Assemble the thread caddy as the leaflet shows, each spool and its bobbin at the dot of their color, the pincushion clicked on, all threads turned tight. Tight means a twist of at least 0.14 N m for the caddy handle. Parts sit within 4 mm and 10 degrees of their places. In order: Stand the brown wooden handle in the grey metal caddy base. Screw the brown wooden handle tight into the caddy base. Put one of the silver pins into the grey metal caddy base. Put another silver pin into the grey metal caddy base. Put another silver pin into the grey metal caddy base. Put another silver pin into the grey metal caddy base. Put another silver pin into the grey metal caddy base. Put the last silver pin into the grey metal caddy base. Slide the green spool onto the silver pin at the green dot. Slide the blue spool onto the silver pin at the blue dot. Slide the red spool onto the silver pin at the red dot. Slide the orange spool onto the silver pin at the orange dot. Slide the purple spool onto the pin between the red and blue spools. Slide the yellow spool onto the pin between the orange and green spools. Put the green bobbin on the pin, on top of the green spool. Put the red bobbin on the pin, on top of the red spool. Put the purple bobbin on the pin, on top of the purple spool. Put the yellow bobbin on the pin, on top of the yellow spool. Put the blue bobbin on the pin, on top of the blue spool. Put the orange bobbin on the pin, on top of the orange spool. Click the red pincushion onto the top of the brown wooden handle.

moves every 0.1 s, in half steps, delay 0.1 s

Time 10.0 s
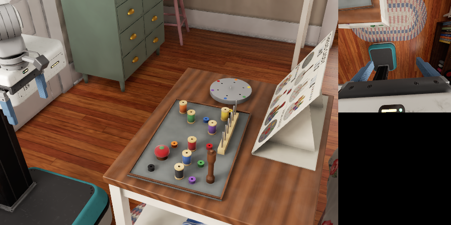C537 R408641439500600500464500407110e374516495

hold
B503500500
B511500500
B522500500
B532500500
B539500500
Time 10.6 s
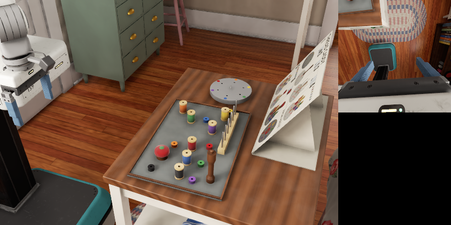C537 R413640437500600500464500407110e378516493

B544500501
B546500501
B545500501
B541500501
B533500501
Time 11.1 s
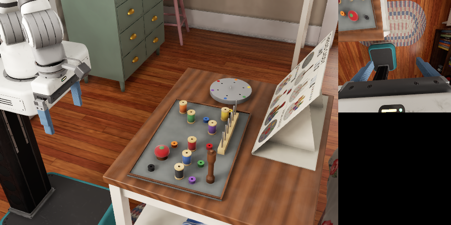C537 R434641429500600500464500407110e398516486

B522500501
B511500501
hold
hold
hold
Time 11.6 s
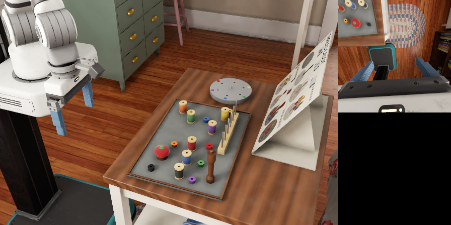C537 R440640427500600499464500407110e407516482

hold
hold
hold
hold
hold
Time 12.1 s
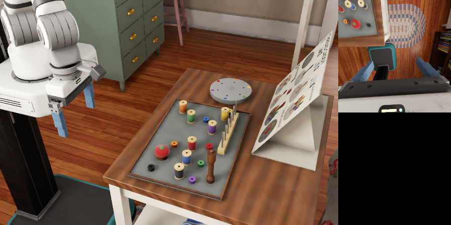C537 R441640426500600500464500407110e408516481

hold
hold
R501504498 B500500500
R501512498e492508509
R501528498e492522509
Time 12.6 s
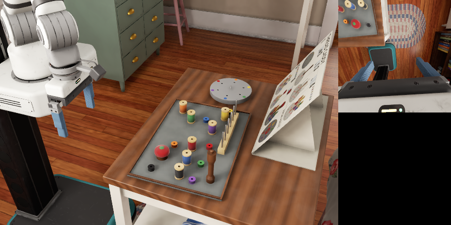C537 R441641427500600499464500407110e409516481

R502542496e492536508
R502550496e494540504
R502556496e497542501
R503554499e495542502
R503548499e492540508
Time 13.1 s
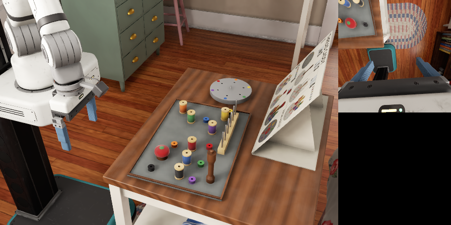C537 R441652426500600500464500407110e409526480

R501542498e492540509
R501542498e492538509
R501544498e492538508
R501544498e492538508
R502542496e492538509
